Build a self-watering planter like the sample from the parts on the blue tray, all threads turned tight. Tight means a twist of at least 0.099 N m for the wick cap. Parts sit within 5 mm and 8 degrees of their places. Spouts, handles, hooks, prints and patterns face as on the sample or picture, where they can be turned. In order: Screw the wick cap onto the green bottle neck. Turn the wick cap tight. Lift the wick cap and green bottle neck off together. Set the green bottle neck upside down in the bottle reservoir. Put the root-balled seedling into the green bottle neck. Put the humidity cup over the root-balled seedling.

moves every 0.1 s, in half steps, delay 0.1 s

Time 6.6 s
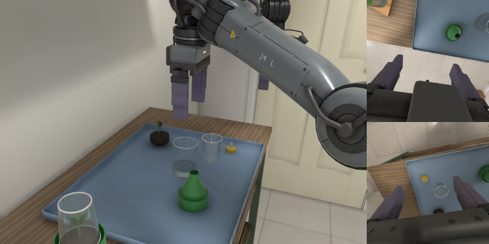C524 R566577495500600500464500407094e633480495 L506563406500600500536500593094e557539339

hold
B500496503
B501487509
B502475518
B503463528
B504453535
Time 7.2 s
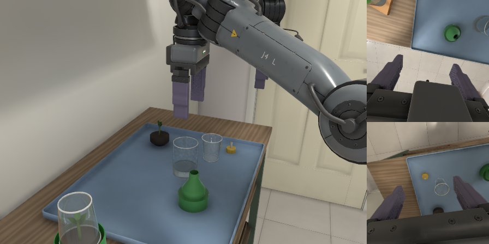C524 R562577500500600500468500405094e631480501 L506563409500600500532500595094e559539342

B505445541
B505440545
B506438547
B506438546
B505441544
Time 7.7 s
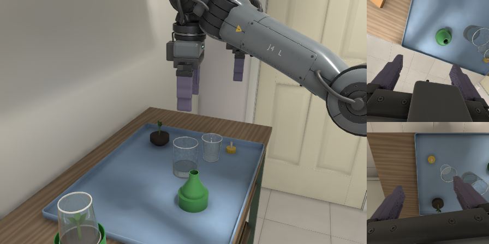C524 R546577519500600500484500401094e614480529 L505563419500600500516500599094e568539361

B505446540
B504454534
B503464527
B502476519
B501488510
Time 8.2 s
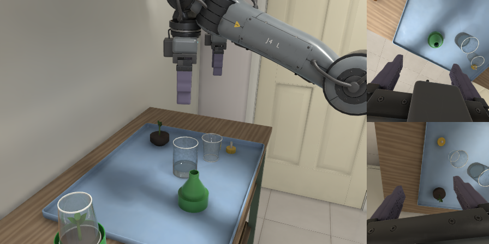C524 R530577532500600500497500400094e595480552 L503563428500600500503500600094e574539379

hold
hold
hold
hold
hold
hold
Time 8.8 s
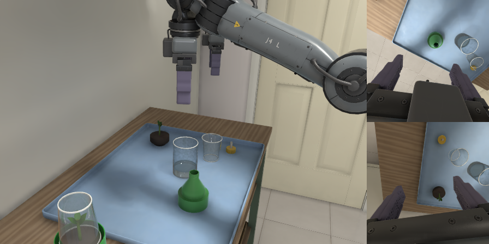C524 R529577532500600500498500400094e592480555 L503563427500600500502500600094e574539381

R500504500 L500504500
R500512500e500512500 L500512500e500512500
R500522500e500524500 L500524500e500524500
R502534500e500534500 L500534500e500534500
R500542500e500540500 L500542500e500540500
R500552500e498546498 L500550500e502544500
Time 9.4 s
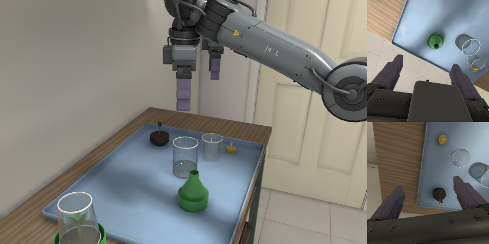C524 R529582532500600500498500400094e592484555 L503568428500600500502500600094e574543381

R500548500e498544498 L500548500e502544500
R500542500e500542500 L500544500e502542500
R498540500e500540500 L500540500e500540500
R500538500e500540500 L500538500e500540500
R500538500e500540500 L500538500e500540500
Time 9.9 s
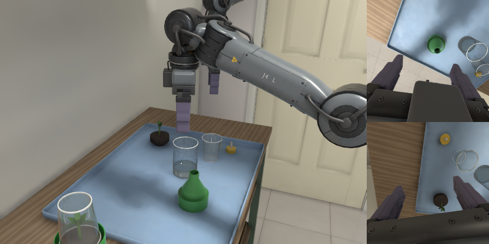C524 R529595532500600500498500400094e592496554 L503581428500600500502500600094e574555381

R500540500e500540500 L500540500e500540500
R500540500e500540500 L500538500e500540500
R500540500e500540500 L500538500e500540500
R500538500e500540500 L500538500e500540500
R500538500e500540500 L500540500e500540498
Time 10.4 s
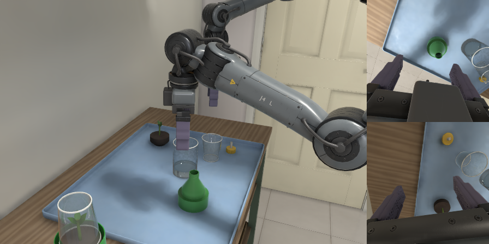C524 R529606532500600500498500400094e592508554 L503592428500600500502500600094e574566381

R500540500e500540500 L500542500e500540498
R500542500e500540500 L500540500e500540500
R500538500e500540500 L500538500e500540500
R500538500e500540500 L500540500e500540500
R500538500e500540500 L500538500e500540500
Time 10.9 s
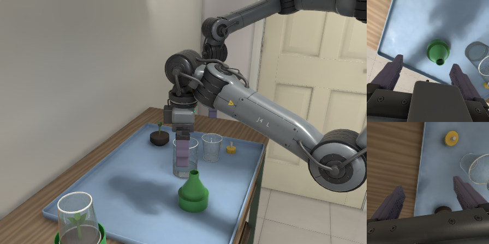C524 R529617532500600500498500400094e592519554 L503603428500600500502500600094e574577381

R500532500e502536502 L500530500e498538500
R500518500e502526502 L500518500e496528501
hold
hold
hold
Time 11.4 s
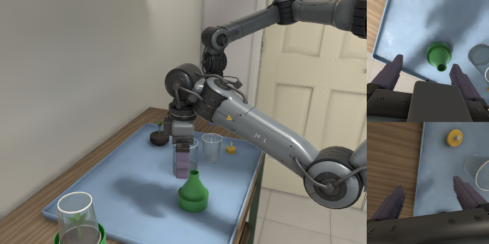C524 R529624532500600500498500400094e592526555 L503610428500600500502500600094e574586381

hold
hold
R506502490500478500460 L507508496506508509500
R512502481500454500500 L515514495511518520500
R521504477500430500500 L523520493515528531500
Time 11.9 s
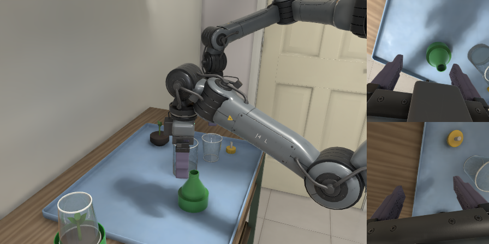C524 R529623531500600500505500400094e593526555 L503610428497600502504498600094e576587380

R521502475500410500500 L521518495517536541500
R519500475500400500500 L521518495517538547500
R519498473500398500500e502492502 L520518496513538550500
R521496473500400500500e498490500 L522518497510536551500
R520494471500400500500 L522518497508534552500e597532441
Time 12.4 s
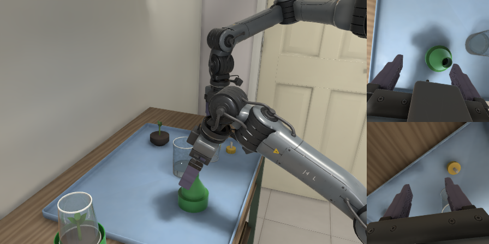C524 R535624524500600500577500437057e594526555 L509615426463590522538493592094e598602369

R522494470500400500500 L523516495506532554500e595524429
R522494470500400500500 L525514494505530556500e580514410
R524496472500398500500 L524506488501528559500e562502392
R523498474500398500500 L522496481499524560500
R522500481500400500500 L519488475497520560500
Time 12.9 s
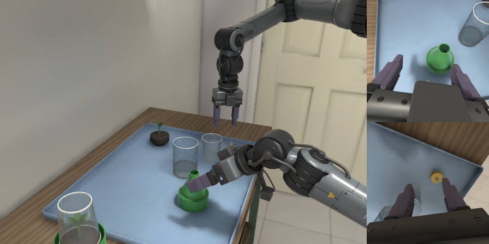C524 R541622516500600500596500527054e595524556 L515618424433561541562517576094e621607346

R523508485500400500500 L516482472497518560500
R518518490500400500500 L516478470496514562500
R511526495500402500500e498504498 L518480469493510561500
R506526499500420500500e493500497 L517486476495506550500
R502520500500444500500e493498497 L513490483498504535500
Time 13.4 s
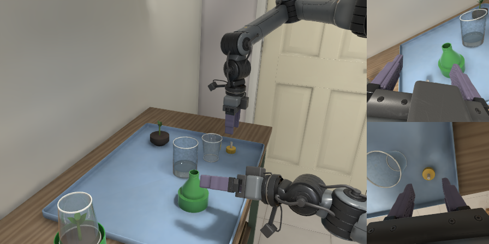C524 R546625512500600500534500594054e596525556 L521614416416519552553555565094e631602325

R500510500500470500500 L506494492498502519500
L500498498499500506500
hold
hold
L500500500
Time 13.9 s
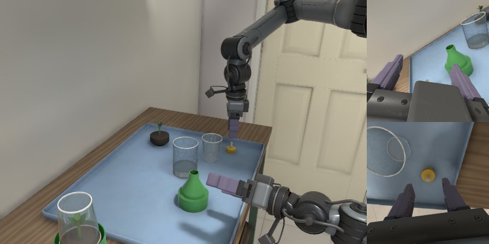C524 R547628513500600500508500600054e595525556 L523613414415506553544564563094e633601322

hold
R500510500
R500528502
R500542502
R502548502
R502550502
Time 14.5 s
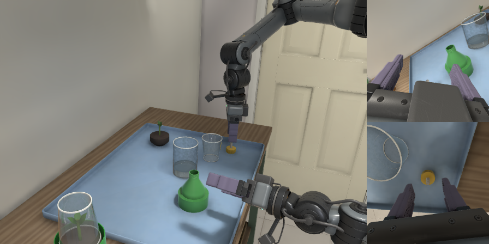C524 R546634513500600500508500600054e593527555 L523613414415506553544564563094e633601322

R500546500
R500538500
R500528500
R500516500
hold
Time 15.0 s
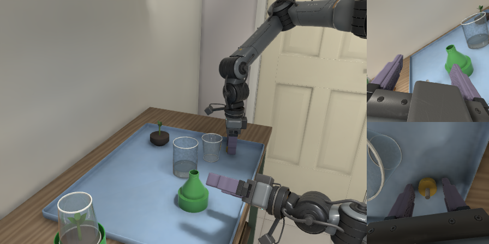C524 R547645513500600500508500600054e590531553 L523613414415506553544564563094e633601322

hold
hold
R500500500500500500496
hold
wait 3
R500500500500500500496
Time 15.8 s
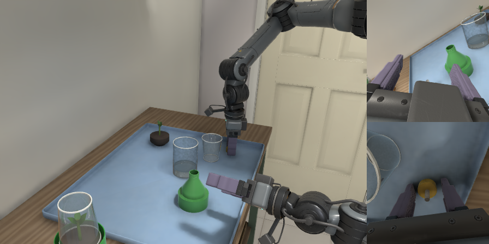C524 R547646513500600500508500600050e590531553 L523613414415506553544564563094e633601322

hold
R500500500500500500496
hold
R500500500500500500496
hold
